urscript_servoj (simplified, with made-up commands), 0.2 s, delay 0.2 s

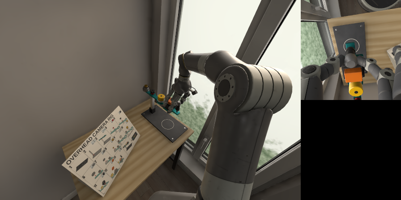R joints 12 23 18 88 -31 83 -141, 626 16 302, 0 0 -100, -56 83 0, 22, tips 0 -24 174, 30 100 174, 0 22 177, -30 95 177. Torso joints 732. Base. Camera 25 162 830, 76 5 -65, 7 -100 0
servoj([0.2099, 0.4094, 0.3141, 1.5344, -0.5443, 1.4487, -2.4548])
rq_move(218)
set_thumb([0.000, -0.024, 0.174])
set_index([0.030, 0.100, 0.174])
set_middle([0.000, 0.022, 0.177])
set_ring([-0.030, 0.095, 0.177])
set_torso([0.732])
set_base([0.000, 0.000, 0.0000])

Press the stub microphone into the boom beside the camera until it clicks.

servoj([0.2163, 0.4072, 0.3161, 1.5435, -0.5341, 1.4345, -2.4558])
rq_move(243)
set_thumb([0.000, 0.014, 0.154])
set_index([0.030, 0.101, 0.174])
set_middle([0.000, -0.036, 0.138])
set_base([0.000, 0.000, 0.0002])
